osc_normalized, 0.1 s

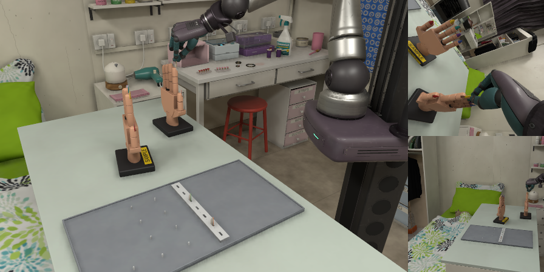R 557 -132 261, 37 -39 -84, 90 37 22, 0, tips 16 40 125, 17 51 125, 6 45 63, -10 43 56, -22 42 51. Base. Camera 503 921 528, -3 -89 -46, -100 3 0

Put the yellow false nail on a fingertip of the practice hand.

[0.003, 0.002, -0.020, 0.000, 0.000, 0.000, 1.00, 0.000, 0.000, 0.000, 0.000, 0.000, 0.000, 0.000, 0.000, 0.000, 0.000, 0.000, 0.000, 0.000, 0.000, 0.000, 0.000, 0.000, 0.000]
